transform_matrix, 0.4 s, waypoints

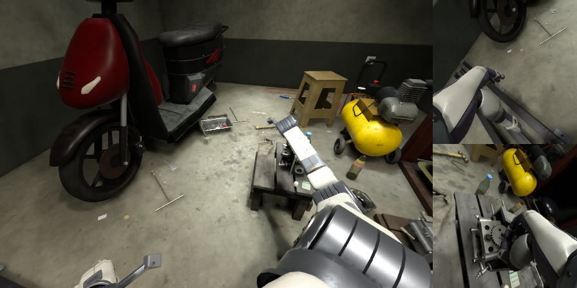R 352 -808 338, -2 -9 -100, -19 -98 9, 0, tips 18 36 105, 19 56 107, 7 43 66, -10 41 59, -21 40 53. L 382 11 347, 0 0 -100, -100 0 0, 96, tips 15 12 123, 21 -106 124, 4 -106 125, -13 -107 122, -28 -104 102. Base. Camera 113 -61 887, 58 -56 -59, -69 -72 0
right matrix: 0.982 -0.185 -0.021 0.352 -0.187 -0.979 -0.086 -0.808 -0.004 0.088 -0.996 0.338; gripper: 0.000; thumb: 0.018 0.036 0.105; index: 0.019 0.056 0.107; middle: 0.007 0.043 0.066; ring: -0.010 0.041 0.059; little: -0.021 0.040 0.053
left matrix: 0.000 -1.000 0.000 0.382 -1.000 0.000 0.000 0.011 0.000 0.000 -1.000 0.347; gripper: 0.096; thumb: 0.015 0.012 0.123; index: 0.021 -0.106 0.124; middle: 0.004 -0.106 0.125; ring: -0.013 -0.107 0.122; little: -0.028 -0.104 0.102
base: 0.000 0.000 0.000

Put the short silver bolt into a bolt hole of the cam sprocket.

right matrix: 0.984 -0.177 -0.020 0.352 -0.178 -0.980 -0.086 -0.808 -0.004 0.088 -0.996 0.349; thumb: 0.018 0.038 0.105; index: 0.019 0.053 0.106; middle: 0.007 0.044 0.064; ring: -0.011 0.042 0.058
